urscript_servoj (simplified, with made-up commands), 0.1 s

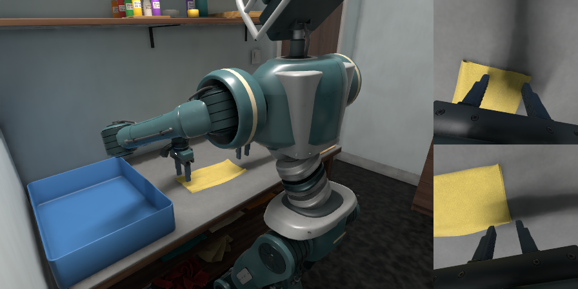R joints 59 38 -81 123 59 -94 81, 349 -116 80, 8 -2 -100, 1 -100 2, 37. L joints 68 36 -91 99 -110 79 156, 434 134 35, 0 0 -100, 100 0 0, 59. Torso joints 409. Base. Camera -396 584 570, 73 -55 -40, -61 -79 -4
right: servoj([1.0268, 0.6703, -1.4076, 2.1424, 1.0379, -1.6459, 1.4085])
right: rq_move(170)
left: servoj([1.1918, 0.6198, -1.5948, 1.7231, -1.9165, 1.3802, 2.7159])
left: rq_move(117)
set_torso([0.409])
set_base([0.000, 0.000, 0.0000])

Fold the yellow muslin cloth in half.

right: servoj([1.0266, 0.6709, -1.4078, 2.1421, 1.0375, -1.6450, 1.4079])
left: servoj([1.2158, 0.5994, -1.5904, 1.7181, -1.8956, 1.3999, 2.6370])
left: rq_move(121)
set_base([0.000, 0.000, 0.0001])
